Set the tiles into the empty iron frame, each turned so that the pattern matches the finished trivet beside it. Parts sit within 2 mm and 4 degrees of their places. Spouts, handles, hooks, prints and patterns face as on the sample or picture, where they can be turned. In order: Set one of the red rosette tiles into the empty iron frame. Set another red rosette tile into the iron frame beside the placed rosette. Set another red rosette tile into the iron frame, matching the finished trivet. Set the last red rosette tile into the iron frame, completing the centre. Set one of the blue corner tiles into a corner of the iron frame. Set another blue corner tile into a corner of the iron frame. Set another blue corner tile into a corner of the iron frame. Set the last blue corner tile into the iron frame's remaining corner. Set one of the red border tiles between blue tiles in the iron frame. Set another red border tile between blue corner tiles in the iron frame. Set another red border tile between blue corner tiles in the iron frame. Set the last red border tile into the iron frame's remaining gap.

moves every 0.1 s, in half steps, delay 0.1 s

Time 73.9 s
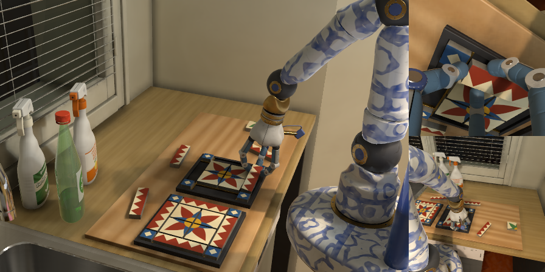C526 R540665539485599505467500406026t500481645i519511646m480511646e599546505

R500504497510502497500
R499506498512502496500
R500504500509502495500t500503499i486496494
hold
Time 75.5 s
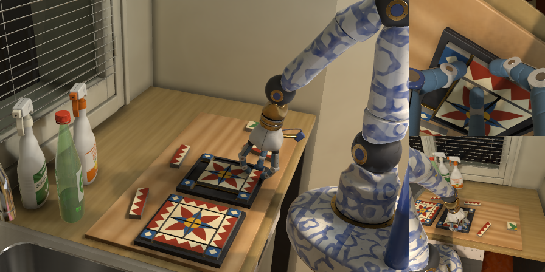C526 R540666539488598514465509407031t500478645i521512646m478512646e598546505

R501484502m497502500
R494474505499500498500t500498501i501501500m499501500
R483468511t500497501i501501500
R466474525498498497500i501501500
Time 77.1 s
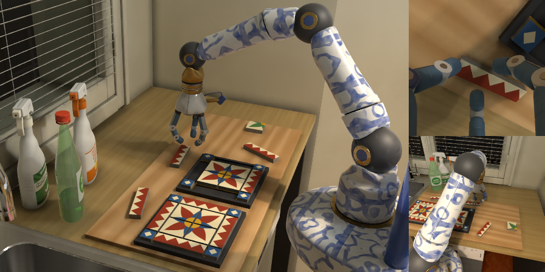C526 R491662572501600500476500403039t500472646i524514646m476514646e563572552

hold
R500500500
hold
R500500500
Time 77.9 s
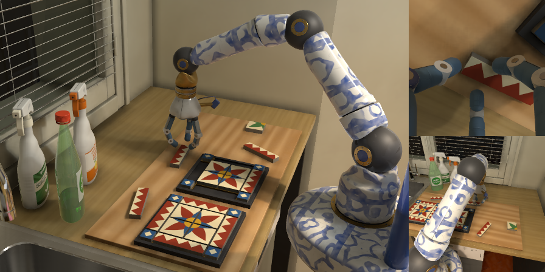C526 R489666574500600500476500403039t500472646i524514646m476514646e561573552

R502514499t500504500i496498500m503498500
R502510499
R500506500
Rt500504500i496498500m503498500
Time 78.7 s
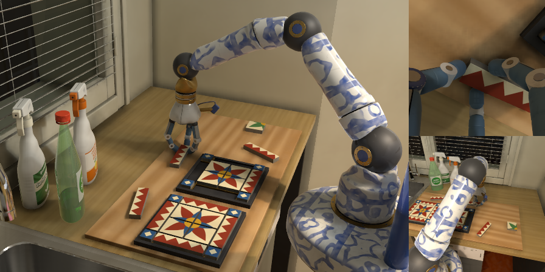C526 R489670574500600500476500403031t500478646i521512647m478512646e561574553

Rt500506497i489494495m511494495
Rt500507497i488494495m511494495
hold
hold
R500482500i490496496
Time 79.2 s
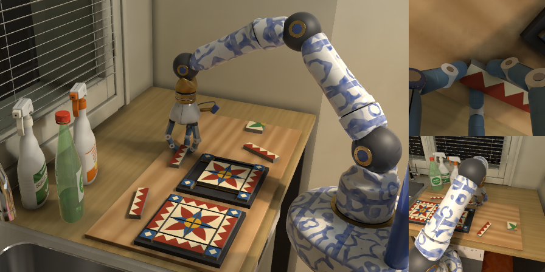C526 R489670574500600500476500403027t500480645i519510646m479511646e561574553

R502464499
R507450489499500498500m511496496
R515448478498502497500
R528458458498506491500
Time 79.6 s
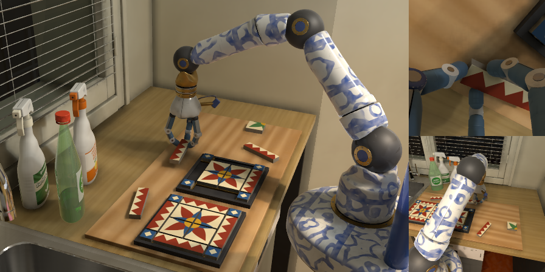C526 R490662572501600500476500403027t500480645i519510646m479511646e563570550

R540478438497510487500
R545498425496512485500i489496495
R548510426495512484500
R539516440494510487500
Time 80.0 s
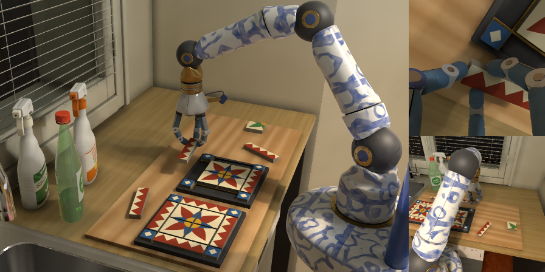C526 R498659559509600498469501405027t500481645i519511646m479511646e566564543

R527516460495508491500
R513510482
hold
R500500500
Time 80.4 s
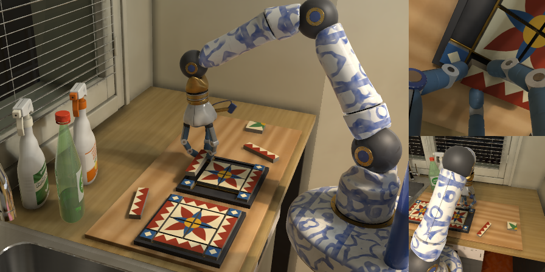C526 R504661552515599495465501406027t500481645i519511646m479511646e567563542

hold
R500500500
R500506500502498499500t500504498i488496495m512496495
R500512500504498499500
R499516498503498500500
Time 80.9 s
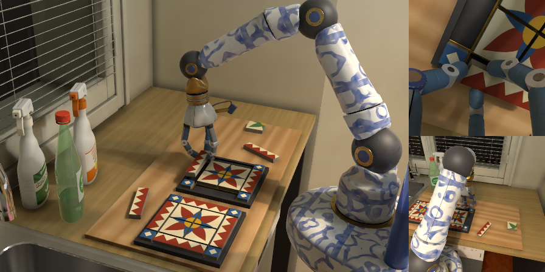C526 R504662552515599496466502406027t500481645i519511646m479511646e566563542

R499514498
R497510500
R496504498
R498502497504500499500
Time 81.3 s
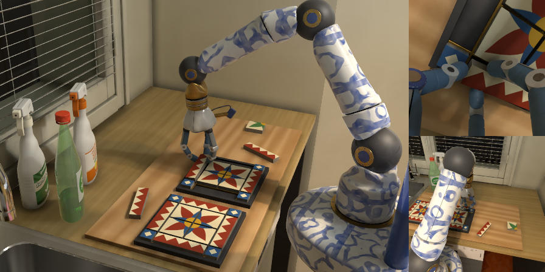C526 R503665552515599497466502406027t500481645i519511646m479511646e565564542

R499502498509498498500
R499504498510498497500
R500504500509498495500
hold
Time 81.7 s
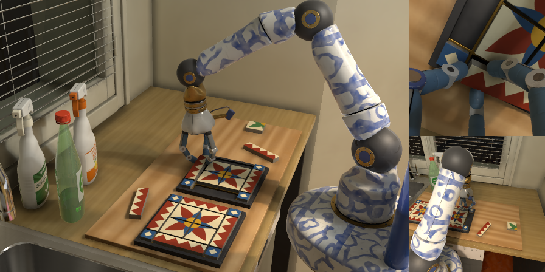C526 R503666551517599503468508406027t500480645i519511646m480511645e563564540

Rt500504499m512497496
hold
hold
R502500499t500502499i494498498m506498498
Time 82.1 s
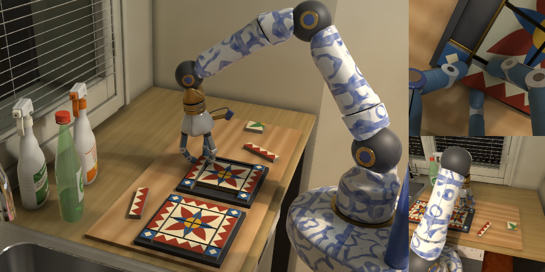C526 R503666552518598504468510406027t500480645i519511646m480511646e563564540

R503502500t500500499i500499500m500499500
Rt500499500i501500500m499500500
Rt500498500i502501500m499501500
Rt500498500m499502499
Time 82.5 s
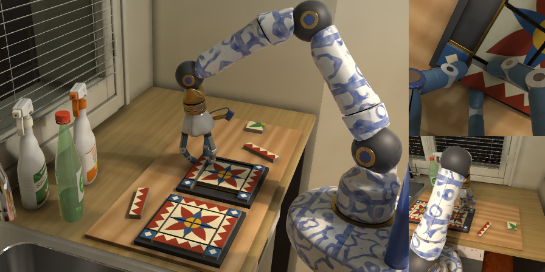C526 R503666552518598504468510406029t500479645i519511646m477512646e563564540

Rt500496500i503502500m499502499
Ri504502500
R500494500t500497500m499501500
R500484500t500498500i504502501m500499500
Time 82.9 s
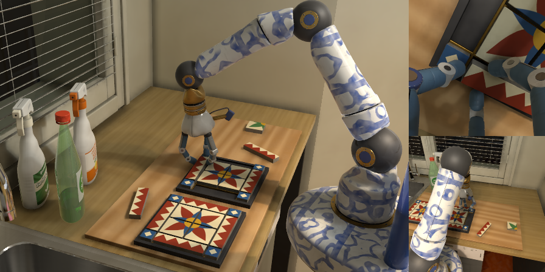C526 R503666552518598504468510406033t500477645i520511645m477513645e563564540

R495474494501498502500i503502501m501499500
R486468486500496503500t500498501m500500501
R468474467498494504500t500498501
R450486450498490507500t500498501
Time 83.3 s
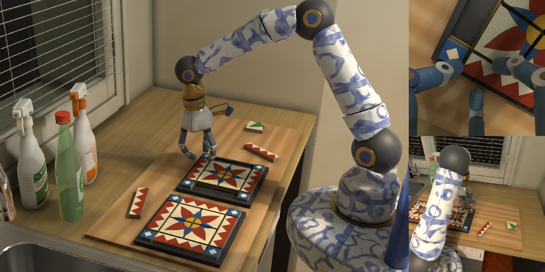C526 R501661550516599505470509405038t500474646i524514646m476513646e563563538

R432494431497486510500
R420496418496482511500
R412502412496482511500
R409506411494482512500
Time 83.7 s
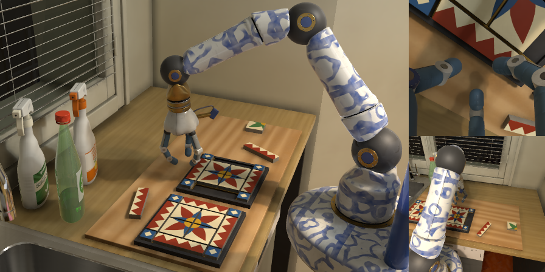C526 R486660534510599504480506402039t500473646i524514646m476513646e554568534

R418506417494482512500
R429506426495484509500
R445514444496488508500
R460526463498492507500
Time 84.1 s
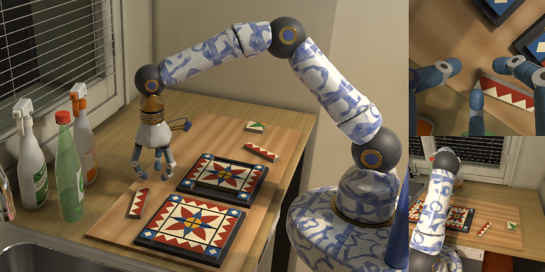C526 R471661519504600501490502400039t500473646i524514646m476513646e546573531

R478522479498496504500
hold
hold
hold
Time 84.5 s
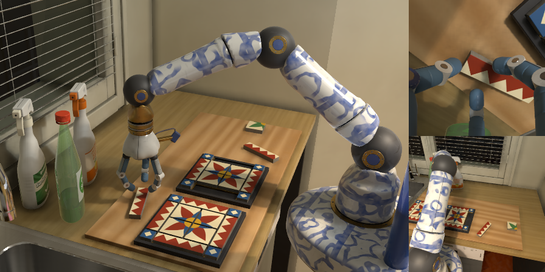C526 R465665513501600500494500400039t500473646i524514646m476513646e541577529

R500508503
R498518501
R500520500
R500518500t500502500i498499500m502499500
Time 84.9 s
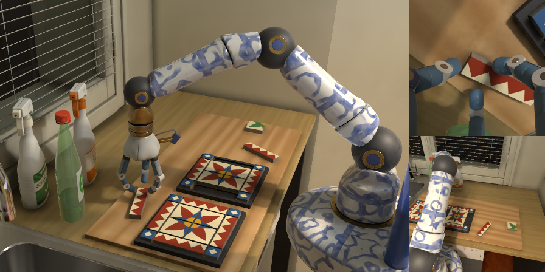C526 R465667513501600500494500400039t500473646i524514646m476513646e541578529

R501514502t500504500i496498500m504498500
R500508500
R500504500t500504500i496498500m504498500
Rt500504500i496498500m504498500
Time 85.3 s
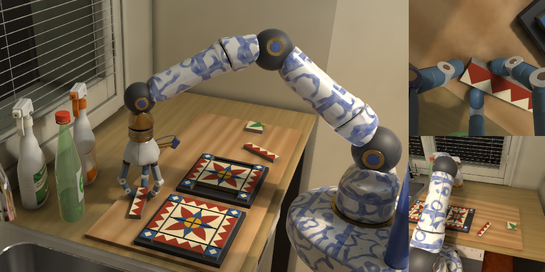C526 R465670513501600500494500400032t500476646i521512646m479512646e540579529

Rt500504500i501500500m500501500
Rt500499500i498499499m502499499
Rt500502498i494497497m506497497
Rt500505497i489494495m511494495
Rt500508497i488494495m512493495
hold
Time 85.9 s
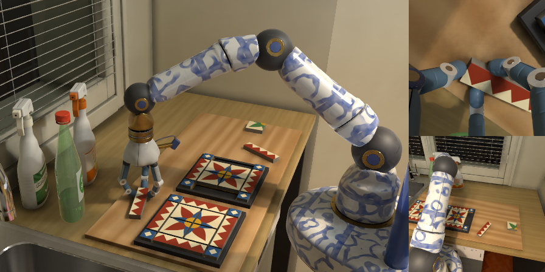C526 R465670514501600500494500400027t500479645i520510646m481510646e540579529

Rm511495496
hold
hold
R502482499m511495495
R503464500500498500500
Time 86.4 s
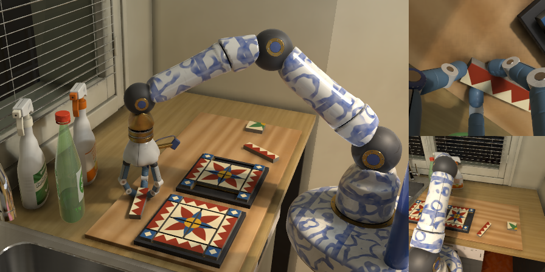C526 R465670514501600500494500400027t500480646i520511646m481510646e541579529

R509450508500492503500e522480511
R519446518500486503500
R540450534500472503500
R557460549499456506500
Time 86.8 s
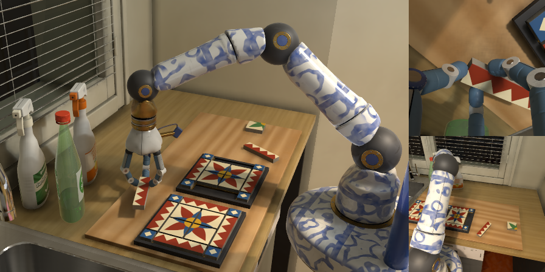C526 R468659516499600500502500400026t500480645i520511646m481510646e548572532

R575478568499442508500
R588494578498434507500
R593500582498430507500
R593500582495430507500t500505498m512496495
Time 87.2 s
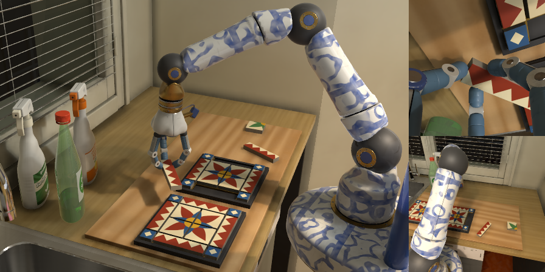C526 R484656531494600497544500410026t500480645i520511646m481510646e567563541

R593502582495428507500
R592506583494430505500
R584512576494436502500
R572520565494444502500e564524564
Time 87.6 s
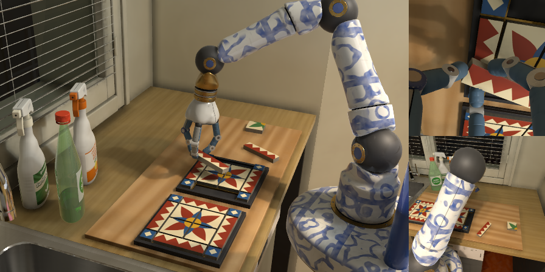C526 R503657548491599489582501443026t500481645i520510646m481511646e585561551

R553524547496458501500i488496495e550536565
R535522531496474501500e535536554
R517512515497488500500e516522530
Re506508511
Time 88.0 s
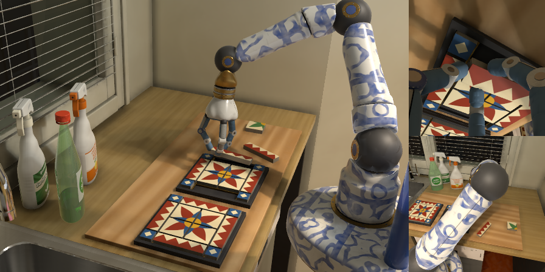C526 R513661556493598484594501467026t500481645i520511646m481511646e593567562

R500500500502500499500
hold
hold
R500504500500502500500
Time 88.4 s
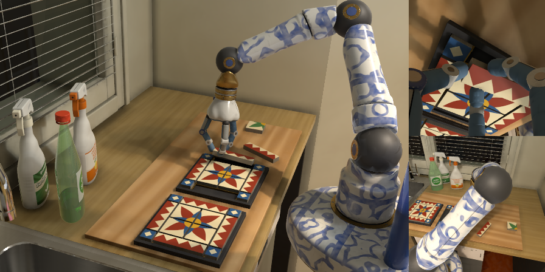C526 R514661557494599484595501467026t500481645i520511646m481511646e593567562

R500512500i487497495e503510513
R500516500501502502500e504516517
R500516500e502514516
R503508500
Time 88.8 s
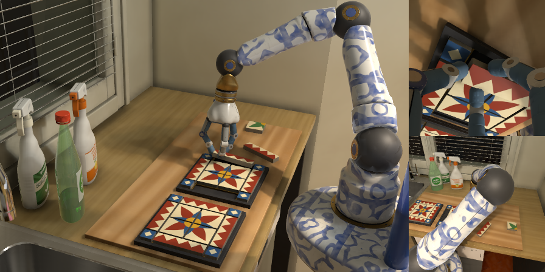C526 R514664557493599485594501466026t500481645i520511646m481511646e593569564

R507504502t500504499m513496495
R505504503
R501504502500502503500
R500506500501502504500
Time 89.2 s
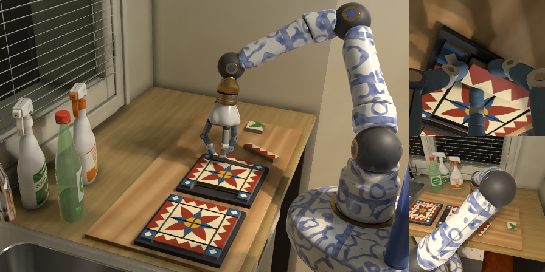C526 R514665557492599485594502466026t500481646i520511646m481510646e594570565

R502504499501502504500
hold
R500504500500500500500
hold
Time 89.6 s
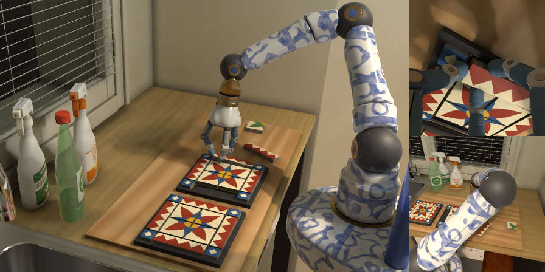C526 R514666557489598486594505465026t500481645i520511646m481511646e595570565

hold
R499502498t500502499i494498498m507498497
Rt500499500i499500500m501500500
R499502498500500500500i501500500m499500500
Rt500498500i501501500m499501500
Rt500497501i501501500m498501500
Rt500496501i502502500m498502500
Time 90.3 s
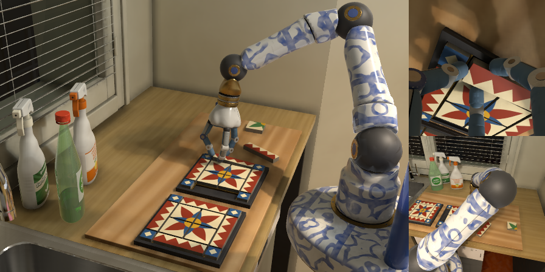C526 R514666557489598486594505465029t500480645i521512646m479511647e595570565

R500500500t500495501i502501500m497502500
R500494500t500494501
R500484500t500495501
R507474505502504499500t500497500
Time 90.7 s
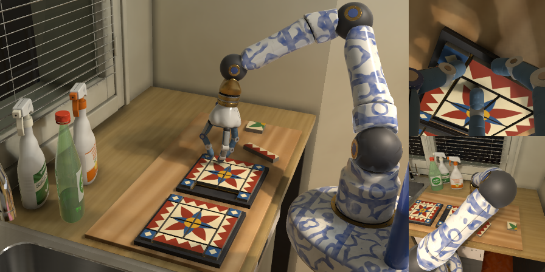C526 R514665557489598486594505465035t500476646i523513646m477513647e595569565

R513470513503508498500t500498500
R528478529505514496500i501501500
R545490544505522493500t500499501
R560500557508530491500
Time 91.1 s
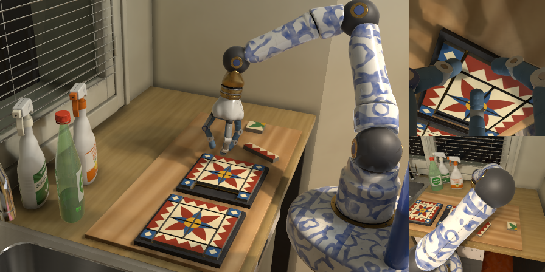C526 R518660561490599489591504458038t500473646i524513646m476514647e600565560

R569504568510536490500
R569504568508536488500
R563502560507532487500
R547512547507524489500
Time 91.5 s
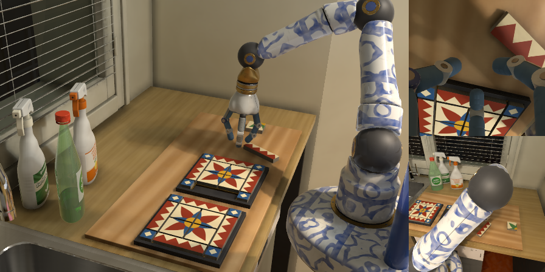C526 R532661575496600497578501437039t500472647i524514646m476514647e605561556

R531526532505516493500
R515522516502508496500
R507510505
hold
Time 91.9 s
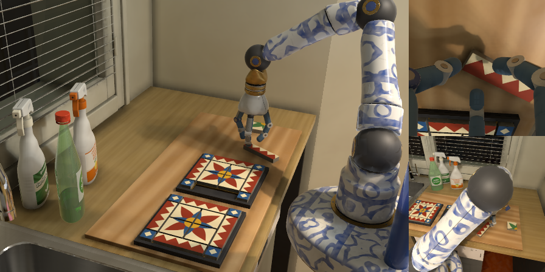C526 R538665581500600499571499429039t500472647i524514646m476514647e605562557

hold
R499508498
R499516498
R498518501
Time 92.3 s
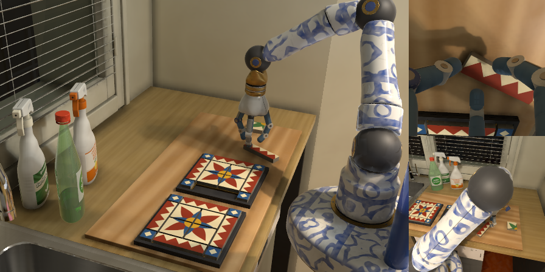C526 R538666581500600500571499429039t500472647i524514646m476514647e605563557

R498518501t500503500i498499500m502499500
R500514500t500505500i496498500m504498500
R500508500t500505500
Rt500505500i496498500m504498500
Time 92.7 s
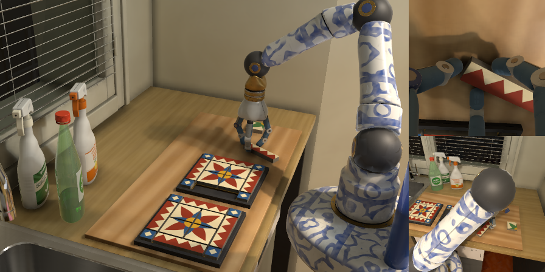C526 R538669581500600500571499429034t500476647i522513646m478512647e604564559

Rt500505500i499499500m502499500
Rt500501500m501500500
Rt500503498i495497498m505497498
Rt500506497i490495496m510494496
Rt500508496i488494494m512493494
Ri489494495
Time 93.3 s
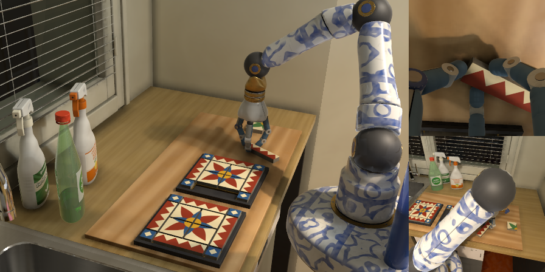C526 R538670581500600500571499429028t500480646i520511646m480511647e604564559

Ri489495495m511495495
hold
hold
R502484499m511496495
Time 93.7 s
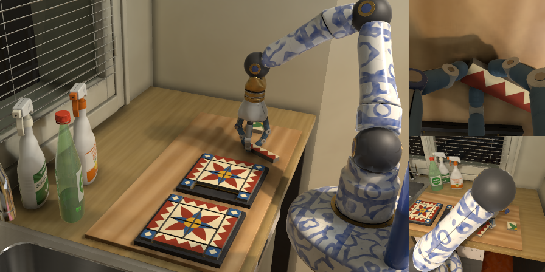C526 R538670581500600500571499429027t500480646i520511646m481510646e604564559

R500466497
R494452489500498500500
R484446477502496499500
R470450452503490498500
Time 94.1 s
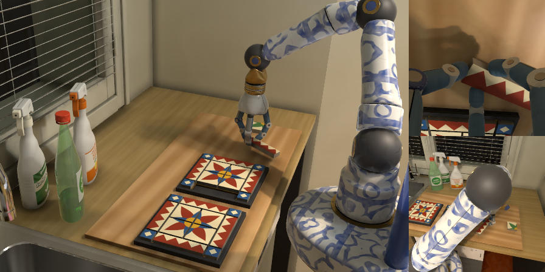C526 R537661579500600500572500430026t500481645i520511646m481511646e605560554

R454462426503484498500
R440480405503480495500
R431494391505478493500
R427498386506476495500
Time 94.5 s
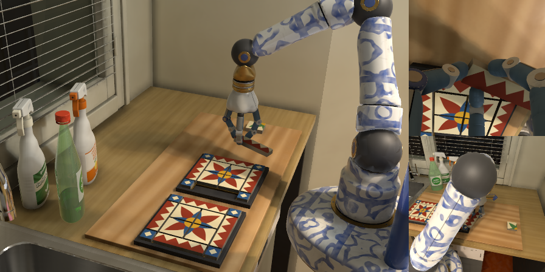C526 R525656560504600504581500441026t500481645i520511646m481511646e596557548

R428500384505476496500t500505498i488496495m512496495
R428502384505476496500
R429506385506476498500
R435512396506478498500
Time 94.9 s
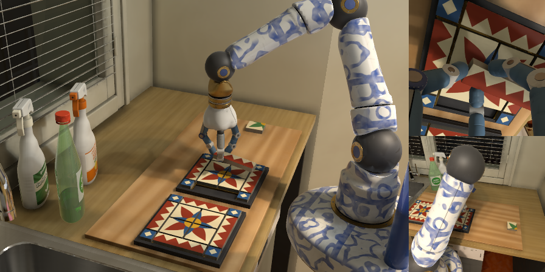C526 R510656536505599510590500456026t500481645i520511646m481511646e579559545

R446518410504480499500
R459522436502486499500
R474522457502490499500
R488514479
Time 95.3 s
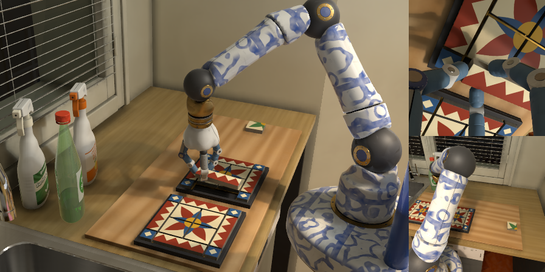C526 R502660522506599514594499465026t500481645i520511646m481511646e568563543

R497504492i488496495m513496494
hold
hold
R500506500500500503500
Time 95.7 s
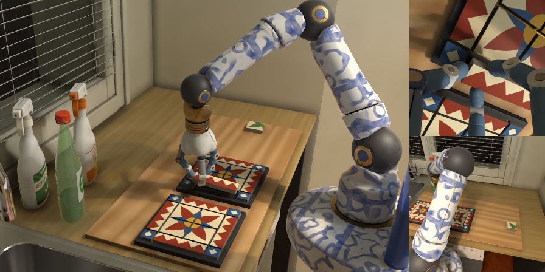C526 R501661520506599514594499467026t500481645i520511646m481511646e565564542

R500512500501498504500
R500516500501498504500e498506507
R501516502t500504499m513497495
R502510499
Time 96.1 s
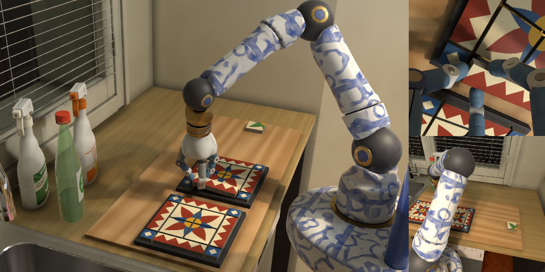C526 R501665520503599515595502468026t500481645i520511646m481511646e564565543

R503502495
R503502495502500503500
R502504499503498508500
R502504499503498510500
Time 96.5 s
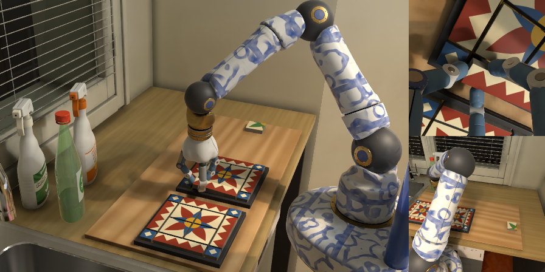C526 R501666520501599516595504468026t500481646i520511646m481511646e564565543

R503502500503498510500
R502502499502498506500
hold
hold
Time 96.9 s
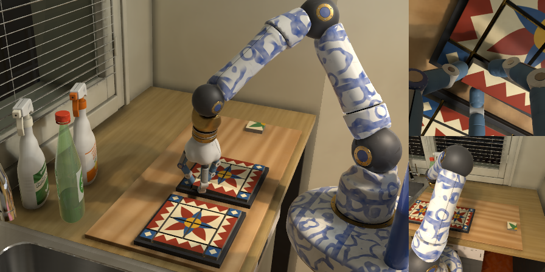C526 R501666520495598517595510469026t500481646i520511646m481511646e567562541

R500502503t500503499i490498497m510498496
R500500503t500501500i497499499m503499499
Rt500499500i501500500m499500500
Rt500498500i501500500m499501500
Rt500498500i501501500m499501500
Rt500497500i502501500m498501500
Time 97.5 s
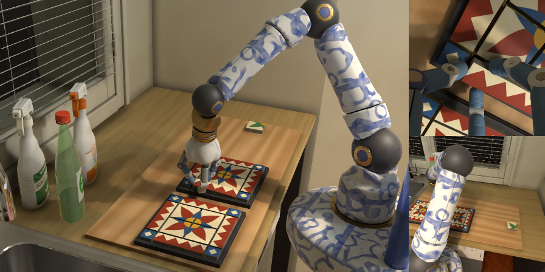C526 R501666520495598517595510469030t500479646i521512646m479512646e567562541

Rt500495500i504502500m497502500
Rt500495500i504503500m498501500
Rt500498500i504503500
Ri504502500
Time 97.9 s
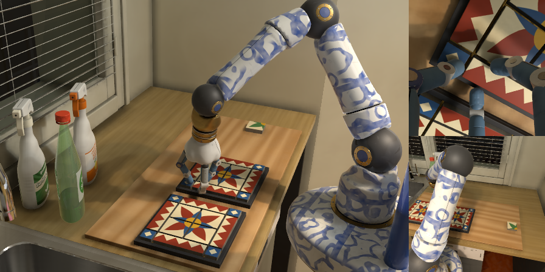C526 R501666520495598517595510469036t500474646i523513646m477513646e567562541

Ri504502500
hold
Ri501500501
Ri499499501
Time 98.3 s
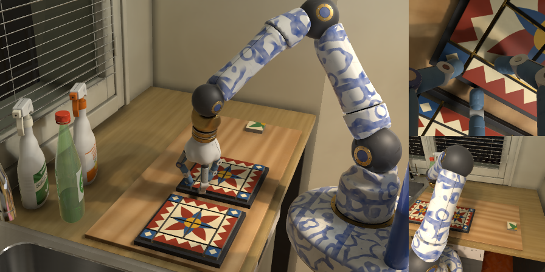C526 R501666520495598517595510469038t500475646i527515646m477513646e567563541

R500490500i498499500
R500484503i498499500
R502490509t500498500i498499500m499501500
R507496518497500500500t500495500i501501500m497502500
